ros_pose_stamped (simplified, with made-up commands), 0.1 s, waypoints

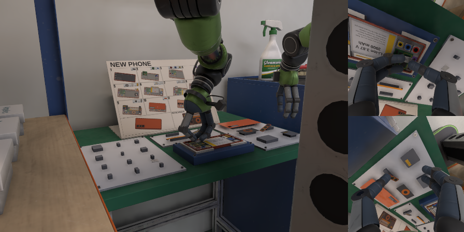R 297 -292 86, 0 0 -100, -86 50 0, 66, tips 0 -42 145, 12 41 147, -12 41 147. L 303 59 34, -1 5 -100, -27 96 5, 6, tips 0 12 129, 12 -10 130, -12 -12 130. Base. Camera -282 428 271, 87 -44 -23, -46 -89 -2
right_pose: {position: {x: 0.2971, y: -0.2920, z: 0.0856}, orientation: {x: -0.499, y: 0.867, z: 0.001, w: 0.001}}
right_gripper: {position: 0.0660}
right_thumb: {thumb_x: 0.0000, thumb_y: -0.0420, thumb_z: 0.1453}
right_index: {index_x: 0.0115, index_y: 0.0415, index_z: 0.1470}
right_middle: {middle_x: -0.0115, middle_y: 0.0407, middle_z: 0.1470}
left_pose: {position: {x: 0.3026, y: 0.0591, z: 0.0342}, orientation: {x: 0.137, y: -0.990, z: -0.024, w: 0.004}}
left_gripper: {position: 0.0061}
left_thumb: {thumb_x: 0.0000, thumb_y: 0.0124, thumb_z: 0.1290}
left_index: {index_x: 0.0115, index_y: -0.0100, index_z: 0.1301}
left_middle: {middle_x: -0.0115, middle_y: -0.0117, middle_z: 0.1296}
base: {forward: 0.0000, left: 0.0000, turn_left: 0.000}

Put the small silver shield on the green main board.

right_pose: {position: {x: 0.2969, y: -0.2914, z: 0.0858}, orientation: {x: -0.499, y: 0.867, z: 0.001, w: 0.001}}
right_thumb: {thumb_x: 0.0000, thumb_y: -0.0423, thumb_z: 0.1453}
right_index: {index_x: 0.0115, index_y: 0.0416, index_z: 0.1470}
right_middle: {middle_x: -0.0115, middle_y: 0.0410, middle_z: 0.1470}
left_pose: {position: {x: 0.3031, y: 0.0600, z: 0.0265}, orientation: {x: 0.137, y: -0.990, z: -0.022, w: 0.002}}
left_gripper: {position: 0.0037}
left_thumb: {thumb_x: 0.0000, thumb_y: 0.0107, thumb_z: 0.1276}
left_index: {index_x: 0.0115, index_y: -0.0088, index_z: 0.1299}
left_middle: {middle_x: -0.0115, middle_y: -0.0123, middle_z: 0.1300}
base: {forward: 0.0005, left: 0.0003, turn_left: 0.000}
